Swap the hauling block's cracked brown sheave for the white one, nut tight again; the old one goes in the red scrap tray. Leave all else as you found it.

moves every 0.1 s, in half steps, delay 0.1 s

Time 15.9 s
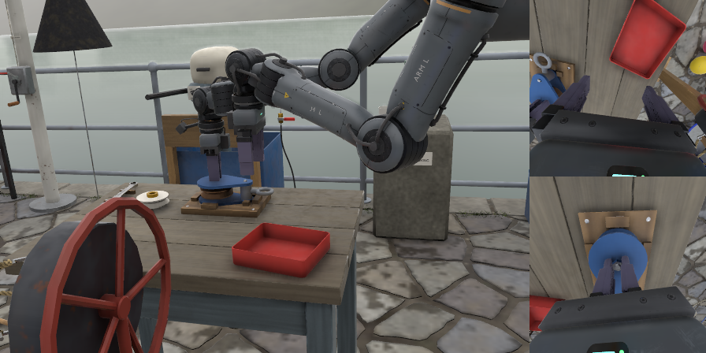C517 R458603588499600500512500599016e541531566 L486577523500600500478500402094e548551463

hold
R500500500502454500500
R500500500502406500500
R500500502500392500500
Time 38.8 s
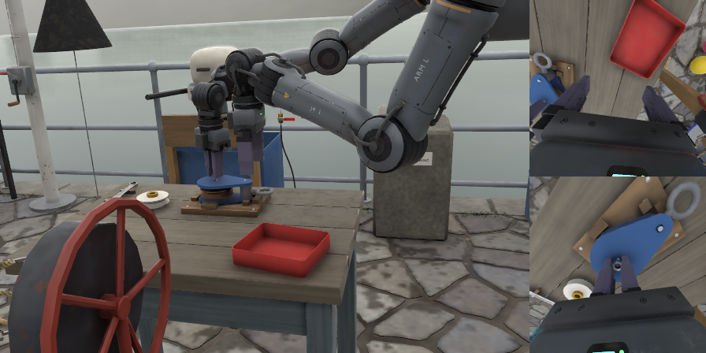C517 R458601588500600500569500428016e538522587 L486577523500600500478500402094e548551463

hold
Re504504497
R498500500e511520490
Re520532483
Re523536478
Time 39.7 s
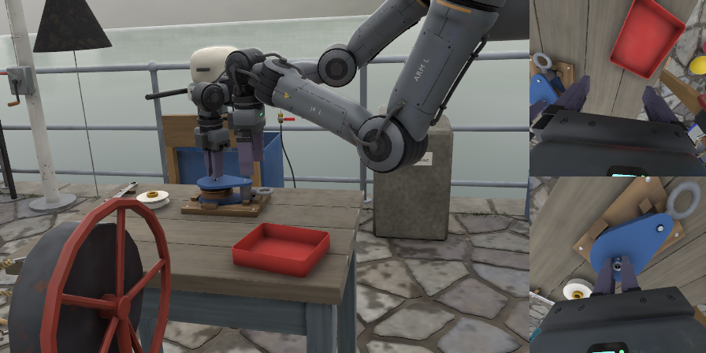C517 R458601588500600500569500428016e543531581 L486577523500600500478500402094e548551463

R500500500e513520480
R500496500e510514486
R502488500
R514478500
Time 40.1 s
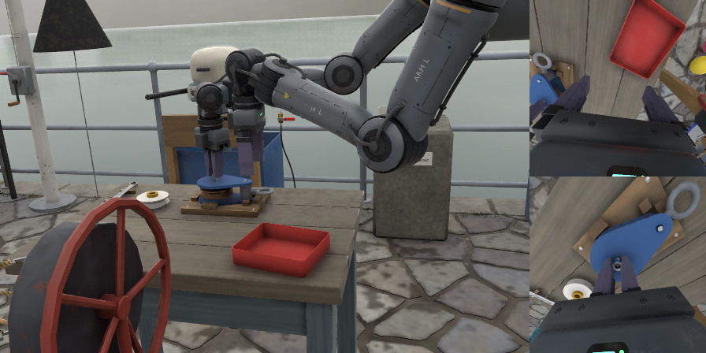C517 R458601588500600500569500428016e546535577 L486577523500600500478500402094e548551463

R538474501
R567482501
R587498502
R596514504
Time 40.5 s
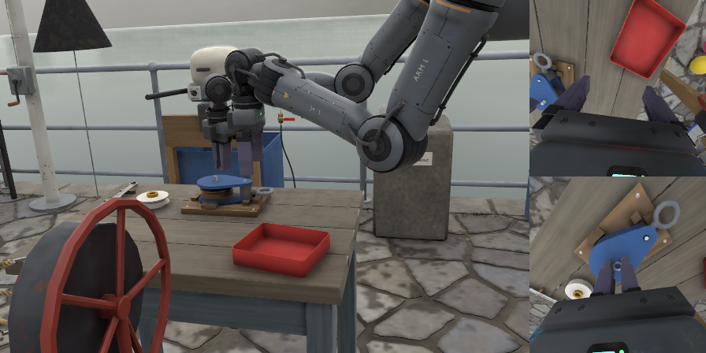C517 R466596588499600500569501428016e554542573 L486577523500600500478500402094e548551463

R596524504500502498500
R591532503
R587540502
R581552502
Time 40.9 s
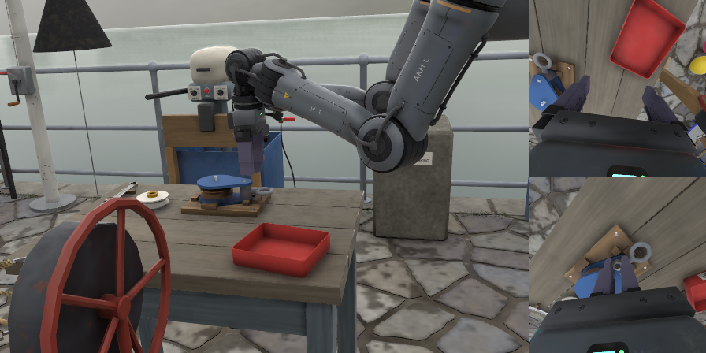C517 R487600589499600500568500427016e572553566 L486577523500600500478500402094e548551463

R571562502
R553566503
R531564502
R512550500
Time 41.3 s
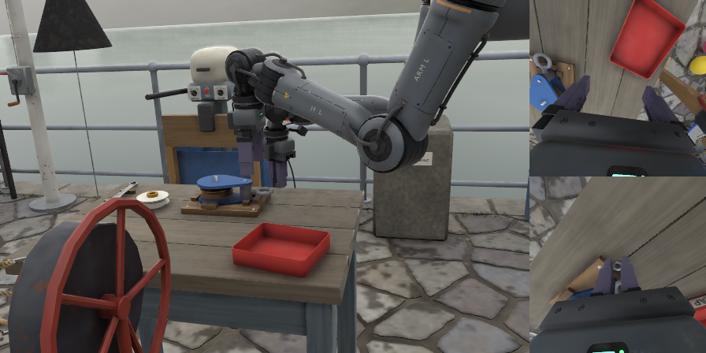C517 R503613589500600500568500427016e587557566 L486577523500600500478500402094e548551463

R504534501
R500520500
R500512500
R500506500
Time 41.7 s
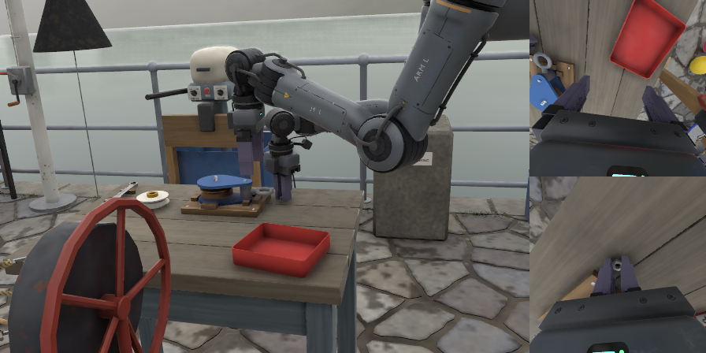C517 R504622589500600500568500427016e590558569 L486577523500600500478500402094e548551463

R500504500
hold
hold
R500502500500500500511
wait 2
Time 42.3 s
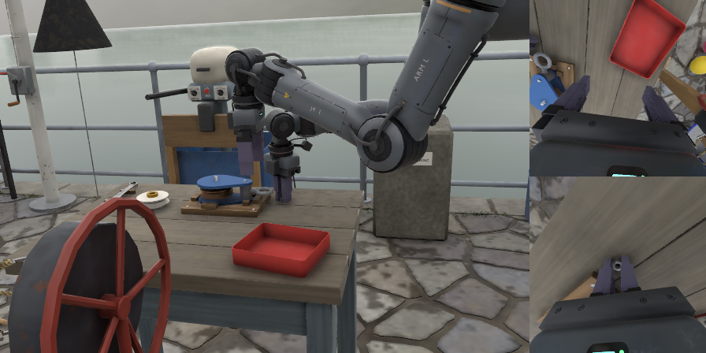C517 R504622589500600500568500427016e590558569 L486577523500600500478500402094e548551463

hold
R500496500
R498486500
R496478499499496506500
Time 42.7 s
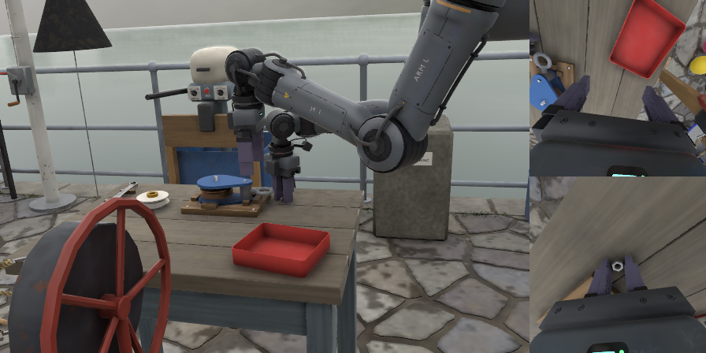C517 R504622589500600500568500427027e590558569 L486577523500600500478500402094e548551463

R490474497490478528500
R482474499485458549500
R474476502485448565500
R464474505490446574500
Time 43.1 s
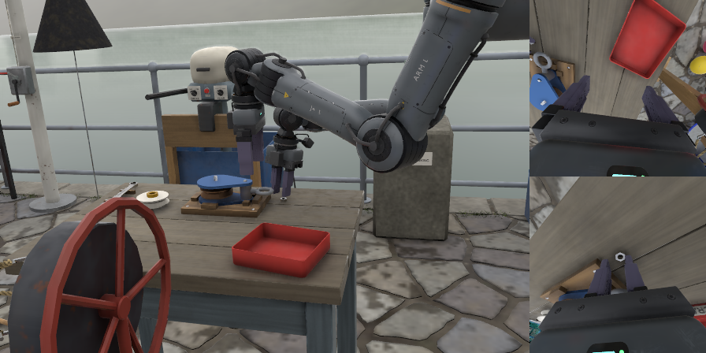C517 R502617589481598492579510439027e593558562 L486577523500600500478500402094e548551463

R461474508496448581500
R461474510502452583500e525504531
R463474509508458586500e517502532
R463476509513466587500e504498542
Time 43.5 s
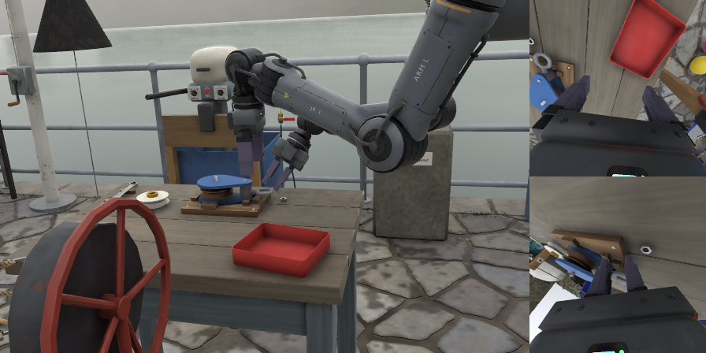C517 R494611590436571472577557471027e597559563 L486577523500600500478500402094e548551463

R465480511514474585500e489496552
R467482513516482581500e469490567
R473484512516488572500e461484578
R479486509515494561500e457474593
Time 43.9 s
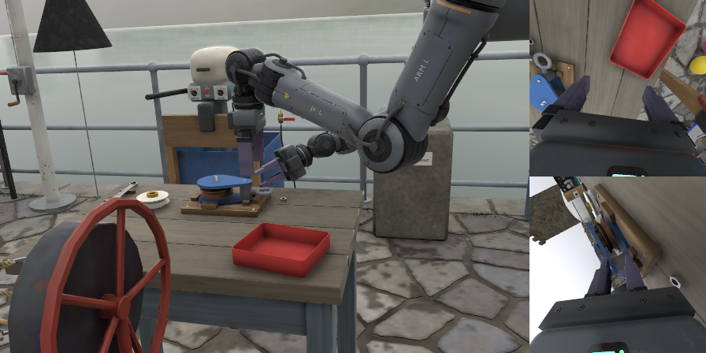C517 R486607592412525460530595492027e595558574 L486577523500600500478500402094e548551463

R481494507510500539500e462474576
R480500499504502516500e473484536
R474502488e479494507
R471500484500500500500
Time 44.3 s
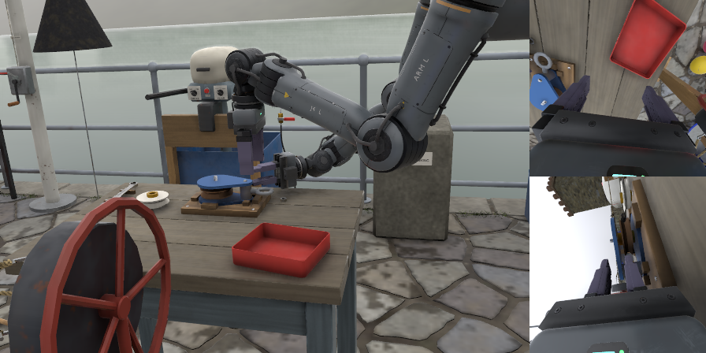C517 R482605593409500459500600500027e587553589 L486577523500600500478500402094e548551463

R472500488
R472500488
R474502488
R478500489500500500473
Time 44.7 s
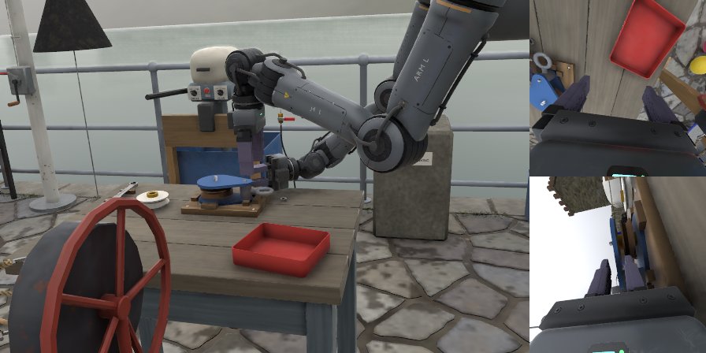C517 R475605590409500459500600500027e582552589 L486577523500600500478500402094e548551463

R487500494
hold
hold
R500500500
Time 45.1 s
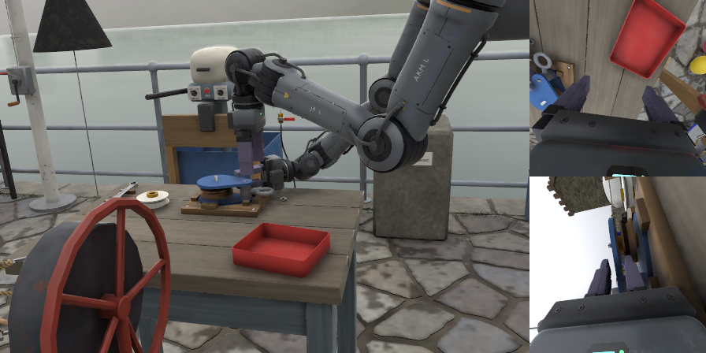C517 R472605589409500459500600500022e579551589 L486577523500600500478500402094e548551463

hold
hold
hold
R498492500
R498486500
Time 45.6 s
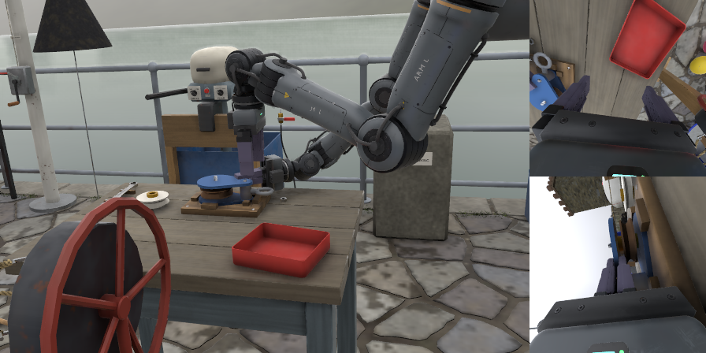C517 R472605589409500459500600500008e579551589 L486577523500600500478500402094e548551463

R500480500
R500480500
R500476500
R498472500
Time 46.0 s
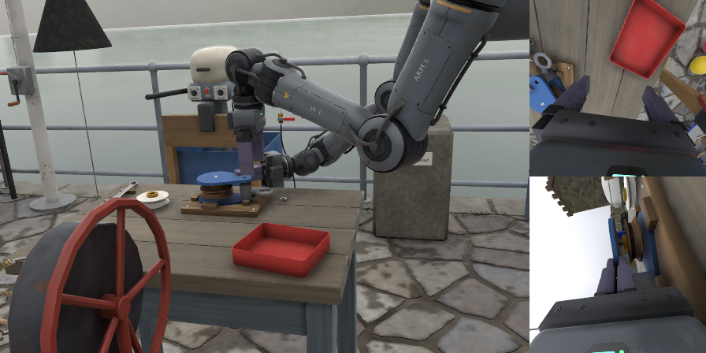C517 R472602589409500459501600500008e582553586 L486577523500600500478500402094e548551463

R500472500
R500476500
R500486500
hold
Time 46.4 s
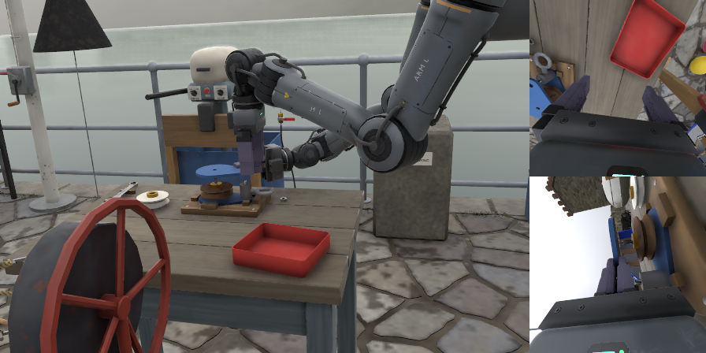C517 R472597589409501459501600500008e586555582 L486577523500600500478500402094e548551463

hold
hold
hold
B500500497
B500498489
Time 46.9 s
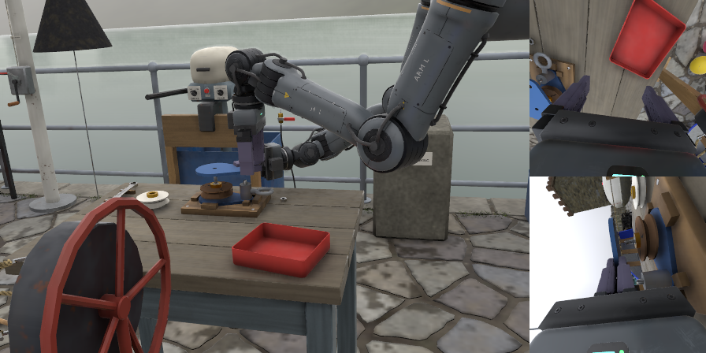C517 R472596589409500459500600500008e586555582 L486577523500600500478500402094e548551463

B500495478
R501498504500500502500 B499492466
B499489455
R502498502 B500486445
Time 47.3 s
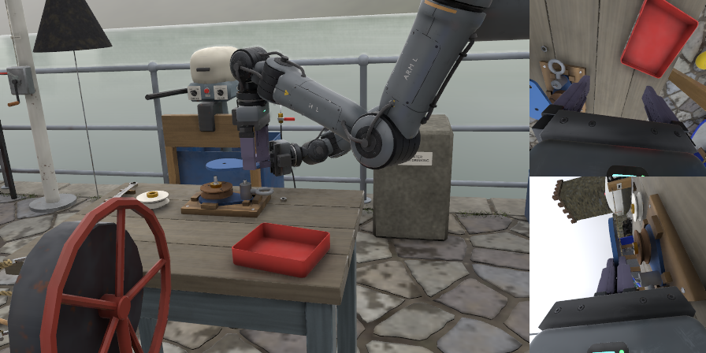C517 R480596601406500467500600500008e592555585 L489577534500600500470500405094e546551469

B501484438
B502482432
B503480428
B504479425
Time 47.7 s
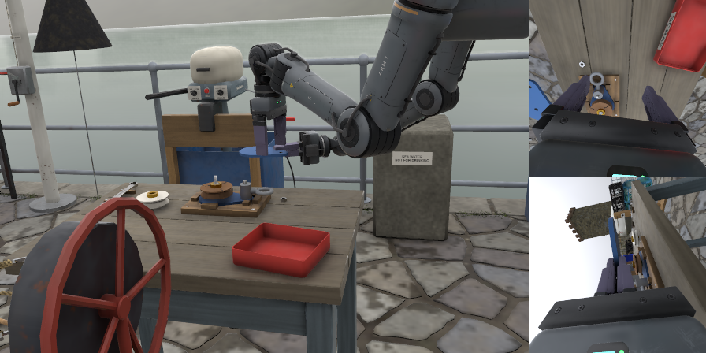C517 R504596630401500486500600500008e609555591 L499577563500600500452500412094e543551486

B505479424
B507480426
B508481429
B508482434
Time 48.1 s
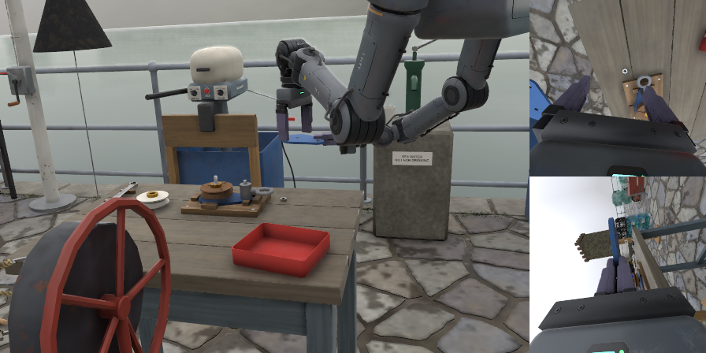C517 R537596659400500509500600500008e630555597 L517577594500600500433500426094e541551510

B508484441
B508487449
B507490459
B505492470
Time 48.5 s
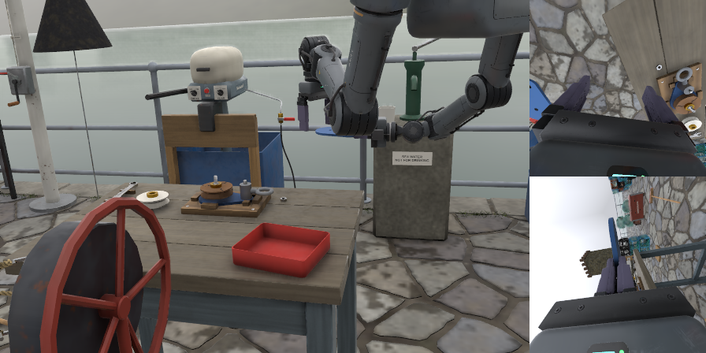C517 R565596676403500526500600500008e647555599 L534577616500600500421500439094e543551530

B503495481
R500500498500500502500
hold
R496498499
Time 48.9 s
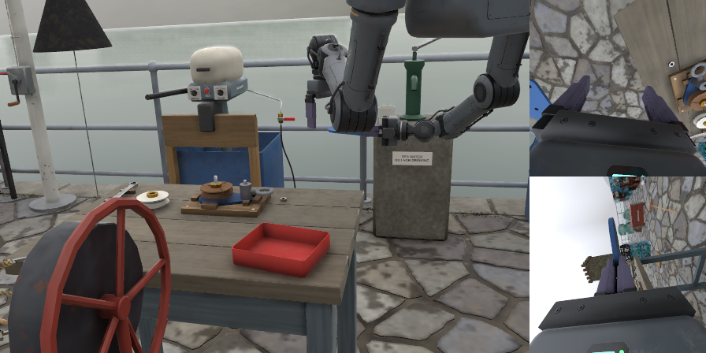C517 R573596680405500531500600500008e652555599 L539577621500600500418500442094e544551536

hold
hold
hold
hold
L478504491500486500460
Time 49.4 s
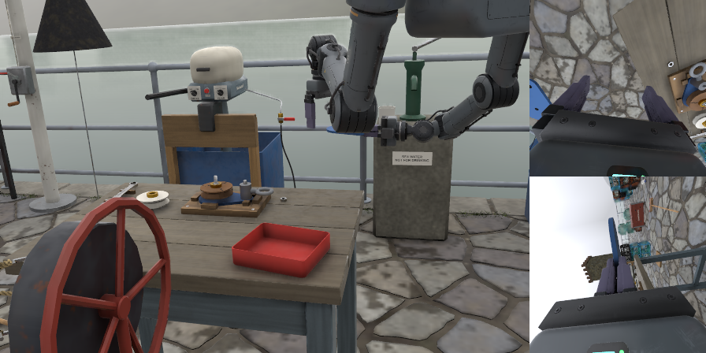C517 R572596680405500531500600500008e652555599 L538577621500600500418500442094e544551536

L455510482500472500460
L431514471500458500460
L416516466500448500500
L408518463500444500500
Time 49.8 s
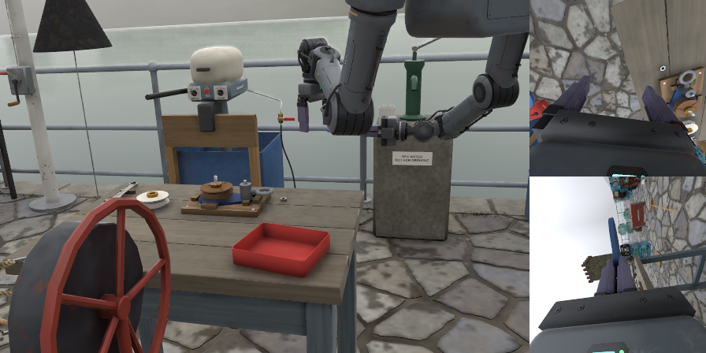C517 R572596680405500531500600500008e652555599 L529579617500600500431500427094e541552533

L406520463500442500466
L405520461500442502500
L405520461500442502500
L405520461500440500500
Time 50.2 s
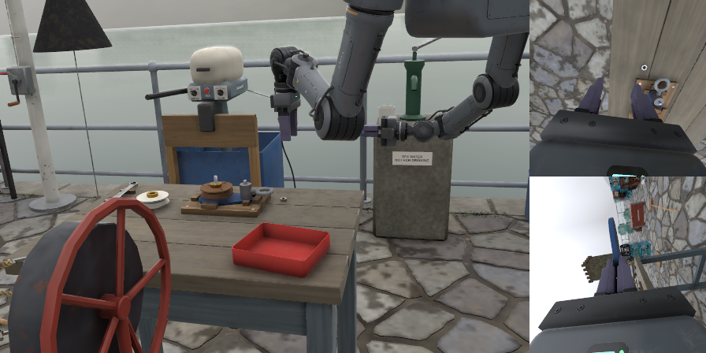C517 R572596680405500531500600500008e652555599 L509583609500600500469500405051e534553527

L405520461500440500500
L405520461500442500500
L405520461498442500500
L406518463498442502500
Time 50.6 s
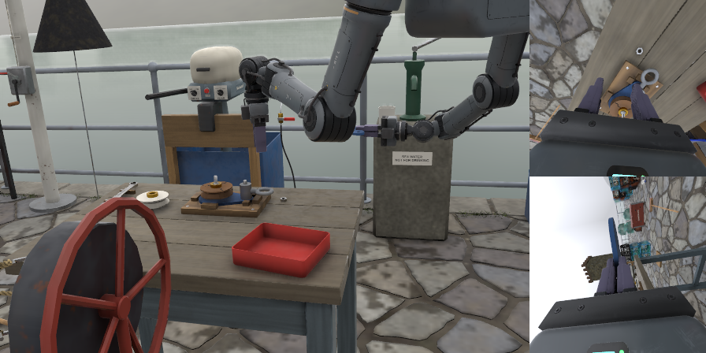C517 R572596680405500531500600500008e652555599 L488588600501600500515500401051e528552524

L406518463500442502500
L412518464500446500500
L423516469500452500500
L442512478500464502500
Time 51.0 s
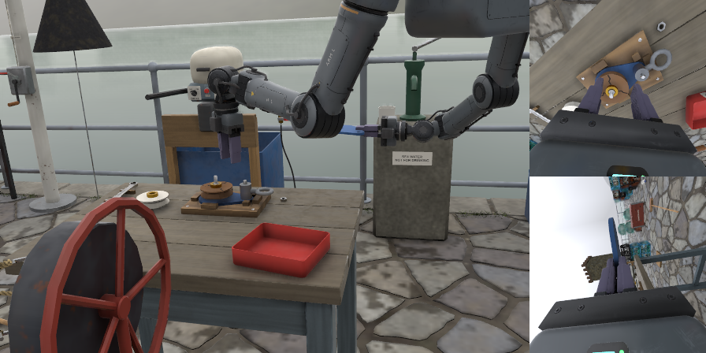C517 R572596680405500531500600500008e652555599 L467592592501600500555499417051e522550525

L464508485500478502500
L485504492500490502500
L496500499
L500500500500500500500
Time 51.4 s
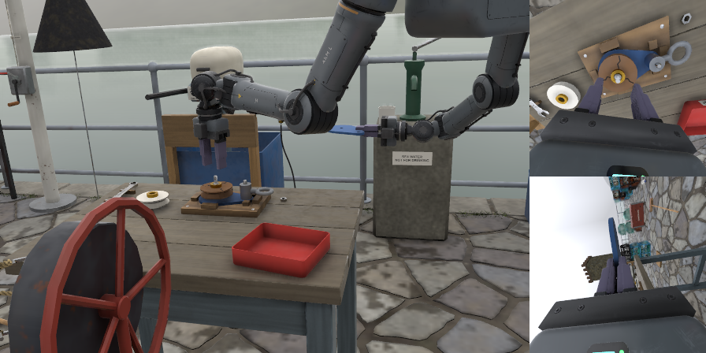C517 R572596680405500531500600500008e652555599 L458594588500600500571500429051e519548527

hold
hold
L500514502
L500530502
L502540500
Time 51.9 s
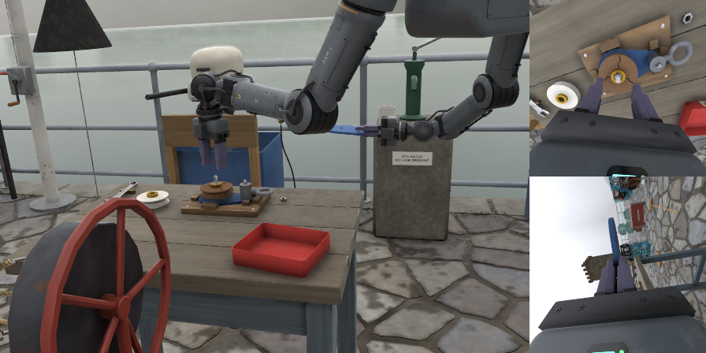C517 R572596680405500531500600500008e652555599 L458595588500600500571500429051e520548527

L502540500
L500536500
L500530502
L500524502
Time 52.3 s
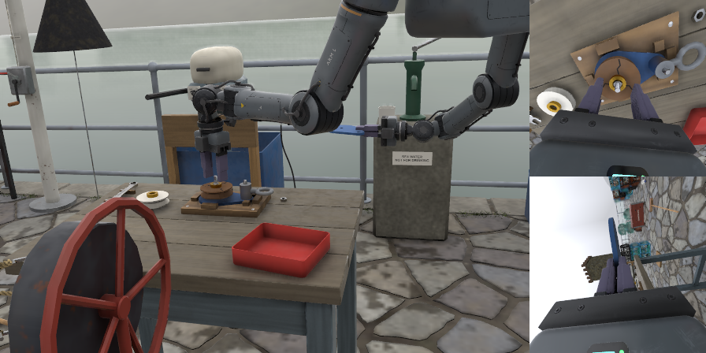C517 R572596680405500531500600500008e652555599 L458604588500600500571500429051e523549529

L500518500
hold
hold
L500500500500500500460
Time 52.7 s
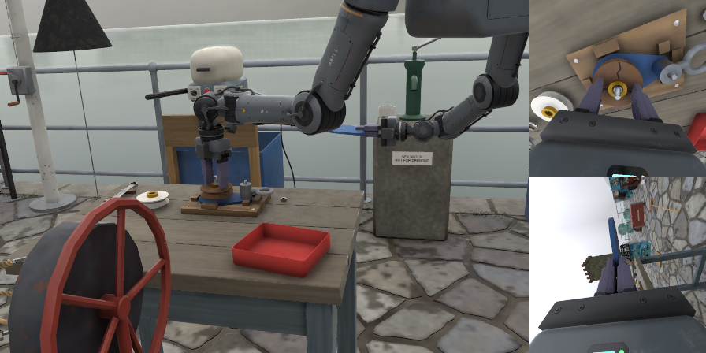C517 R572596680405500531500600500008e652555599 L458608588500600500571500429051e524549530

L500500500500500500460
L500500500500500500460
hold
L500500500500500500460
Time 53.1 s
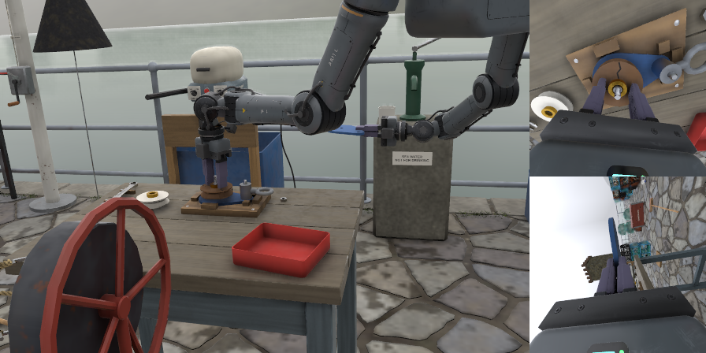C517 R572596680405500531500600500008e652555599 L458608588500600500570500429035e524549530

L500500500500500500468
hold
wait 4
L500480500
L500460500
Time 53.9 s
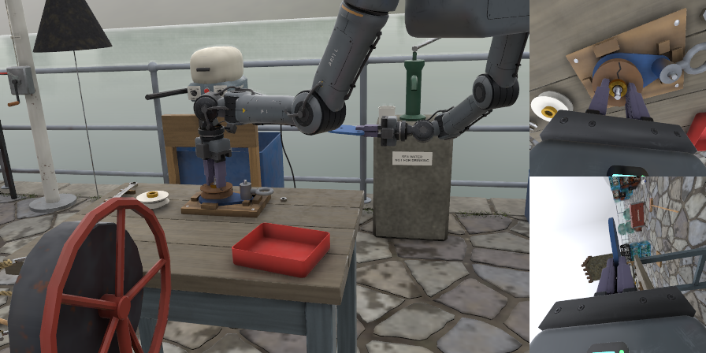C517 R572596680405500531500600500008e652555599 L458607588500600500570500429032e524549530

L498448502
L498444502
L498444502
L499448494500498502500
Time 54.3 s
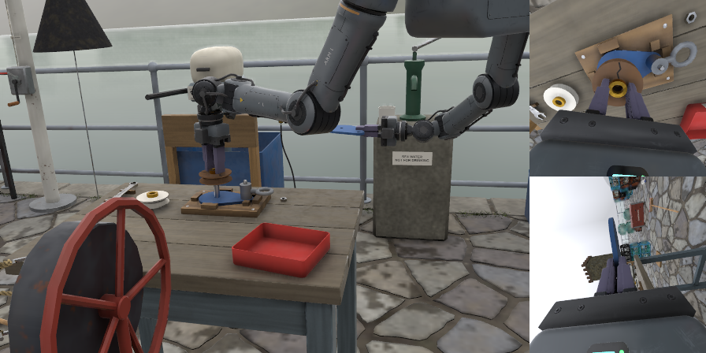C517 R572596680405500531500600500008e652555599 L458596588500600500570500429032e521549527

L512460470505494507500
L526474442508490513500
L539490418508486513500
L542500409507484509500
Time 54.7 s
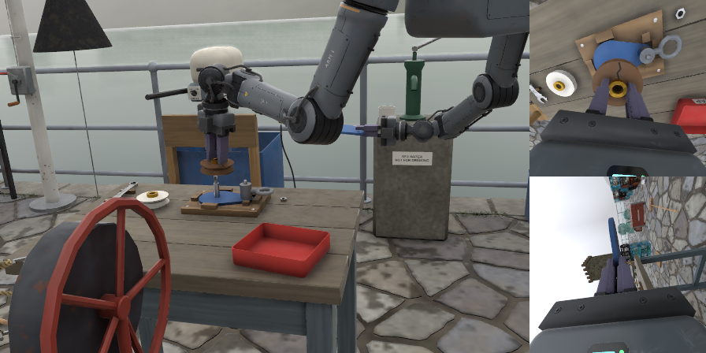C517 R572596680405500530500600500008e652555599 L462588579493600504574508433032e521552516

L543508407505484505500
L545510407505484503500
L547512404502484500500
L547514404502484498500
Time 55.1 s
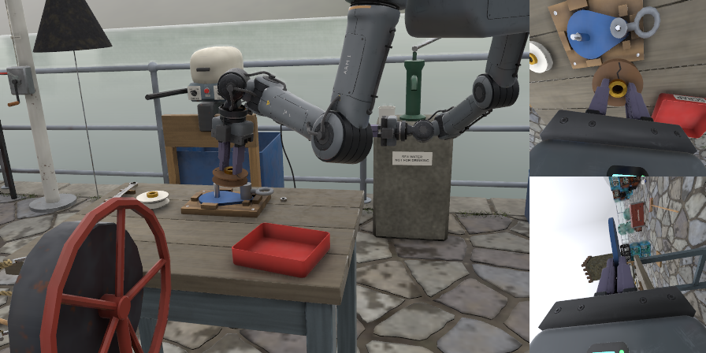C517 R572596680405500531500600500008e652555599 L472590558488599508581514444032e531556494

L543514405502484500500
L545516405500484500500
L547516404500486498500
L547516406499486496500e583486460
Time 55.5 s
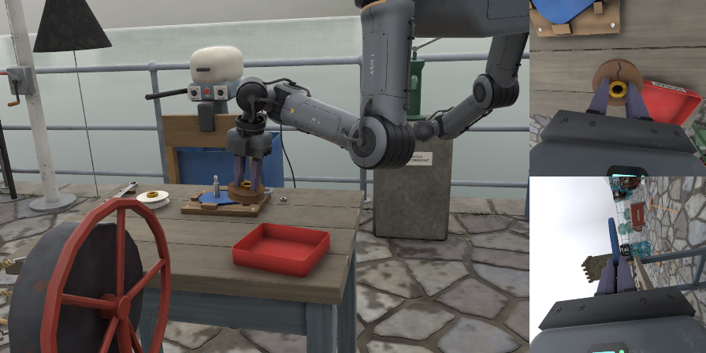C517 R572596680405500531500600500008e652555599 L483594536488599507588514454032e546555477

L547518406499484494500e583484470
L545518407497484494500e580484480
L545518409495484491500e564482481
L543518417492486487500
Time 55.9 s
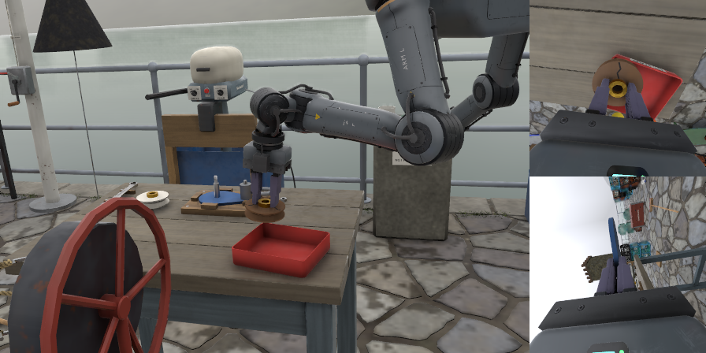C517 R572596680405500531500600500008e652555599 L493597515491599505593510465032e566552471

L530512439492490487500
L519506463494494489500
L508502483
hold
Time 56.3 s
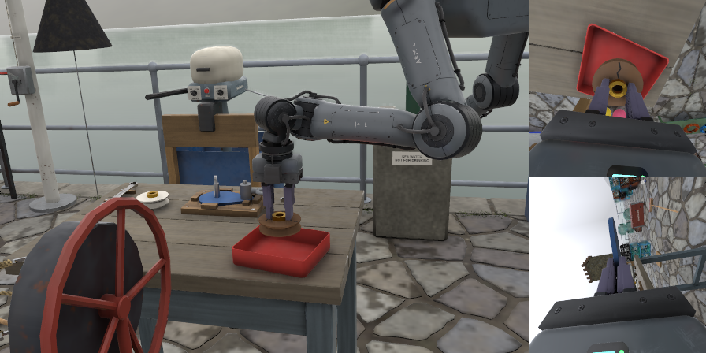C517 R572596680405500531500600500008e652555599 L499600503500600500596500471032e572549466

L500500502
hold
L498502500
L500516500
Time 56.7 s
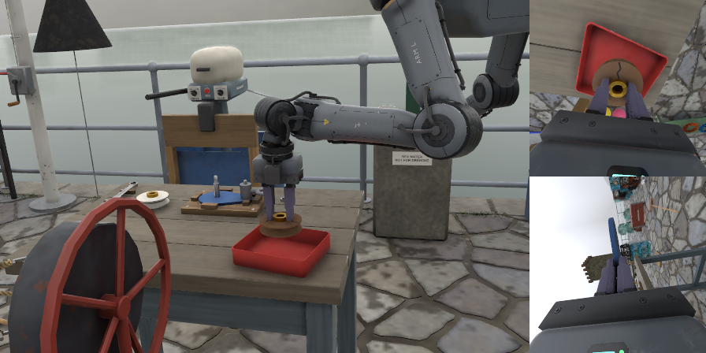C517 R572596680405500531500600500008e652555599 L500600503500600500596500471032e572548466

L500530502
L501538504
L500540502
L500534500
